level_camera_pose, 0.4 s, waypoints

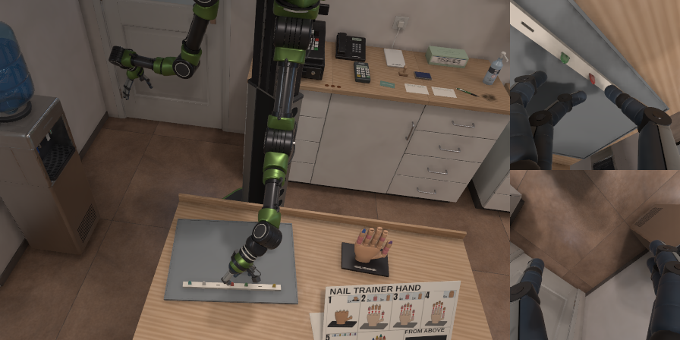R -530 1214 1739, 0 100 0, -72 0 -69, 126, tips 0 -75 146, 12 74 147, -12 74 147. L 4 1253 702, -20 98 1, -77 -15 -62, 45, tips 0 21 145, 12 -66 147, -12 -18 147. Base. Camera 2182, 4 71 70, 100 -6 0
R368803685500600500428500431126t500500500i500500500m500500500 L501813425480598501423485438045t500500500i500500500m500500500 B500500500

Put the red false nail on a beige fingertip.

L501821425479598500422483440045t500499500
